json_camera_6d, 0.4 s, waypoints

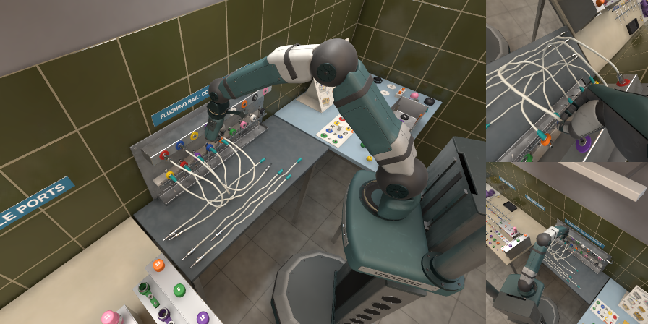R -86 -102 1020, 19 9 98, -61 79 5, 0, tips 15 39 124, 16 57 125, 6 45 62. Base. Camera 983, 1 -66 -75
{"arm": {"position": [-0.086, -0.102, 1.020], "rotation": [0.770, 0.604, -0.206, -0.608, 0.792, 0.050], "gripper": 0.000, "thumb": [0.015, 0.039, 0.124], "index": [0.016, 0.057, 0.125], "middle": [0.006, 0.045, 0.062]}, "base": [0.000, 0.000, 0.000]}

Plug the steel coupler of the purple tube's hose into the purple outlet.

{"arm": {"position": [-0.091, -0.106, 1.024], "rotation": [0.770, 0.604, -0.207, -0.608, 0.792, 0.047], "gripper": 0.000, "thumb": [0.016, 0.048, 0.121], "index": [0.018, 0.048, 0.122], "middle": [0.006, 0.045, 0.062]}, "base": [0.000, 0.000, 0.000]}
